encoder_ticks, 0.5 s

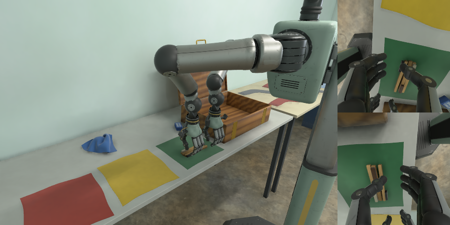R joints 81 0 -117 100 -64 -13 23, 359 42 72, 0 1 -100, -97 24 1, 30, tips 0 -24 145, 23 23 147, 0 23 147, -23 23 147. L joints 87 36 -125 114 -56 -16 -25, 401 188 77, -1 0 -100, 99 -14 -1, 29, tips 0 23 144, 23 -24 146, 0 -24 146, -23 -24 146. Torso joints 841. Base. Camera -56 1012 684, 53 -74 -41, -81 -59 2
2971,2049,711,3185,1323,1895,2310,30,0,-24,145,23,23,147,0,23,147,-23,23,147,3041,2462,625,3342,1406,1868,1766,29,0,23,144,23,-24,146,0,-24,146,-23,-24,146,841,0,0,2048

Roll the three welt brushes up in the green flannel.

2969,2049,710,3187,1323,1891,2311,28,0,-24,145,23,22,147,0,23,147,-23,23,147,3027,2448,614,3341,1421,1852,1704,28,0,23,145,23,-22,146,0,-22,146,-23,-22,146,841,0,0,2048
